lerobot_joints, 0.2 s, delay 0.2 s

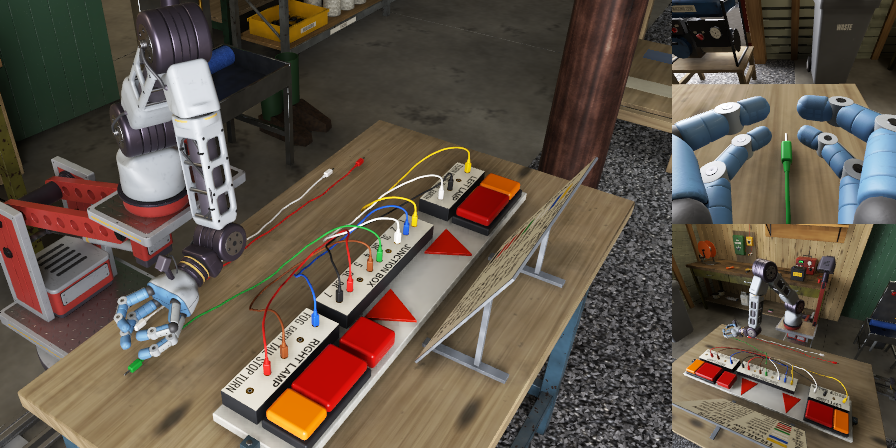R joints 25 38 130 67 -70 79, 680 -413 914, 3 -96 -26, -100 -3 0, 19, tips 18 -18 131, 18 18 131, -18 20 146, -18 -20 146. Torso joints 353. Base. Camera 1446 -932 1807, -45 67 -60, 83 56 1
{"j1.pos": 24.7, "j2.pos": 38.5, "j3.pos": 130.1, "j4.pos": 66.9, "j5.pos": -69.9, "j6.pos": 78.9, "grip.pos": 15, "thumb_x.pos": 18.4, "thumb_y.pos": -17.7, "thumb_z.pos": 130.7, "index_x.pos": 18.4, "index_y.pos": 17.8, "index_z.pos": 130.6, "middle_x.pos": -18.4, "middle_y.pos": 20.1, "middle_z.pos": 146.3, "ring_x.pos": -18.4, "ring_y.pos": -19.8, "ring_z.pos": 146.4, "t1.pos": 353.3, "forward.pos": 0.0, "left.pos": 0.0, "turn_left.pos": 0.0}

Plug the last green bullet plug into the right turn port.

{"j1.pos": 24.3, "j2.pos": 43.1, "j3.pos": 129.1, "j4.pos": 66.7, "j5.pos": -71.3, "j6.pos": 82.4, "grip.pos": 15, "thumb_x.pos": 18.4, "thumb_y.pos": -17.8, "thumb_z.pos": 130.7, "index_x.pos": 18.4, "index_y.pos": 17.9, "index_z.pos": 130.7, "middle_x.pos": -18.4, "middle_y.pos": 20.0, "middle_z.pos": 146.3, "ring_x.pos": -18.4, "ring_y.pos": -19.4, "ring_z.pos": 146.2, "t1.pos": 353.2, "forward.pos": 0.0, "left.pos": 0.1, "turn_left.pos": 0.0}
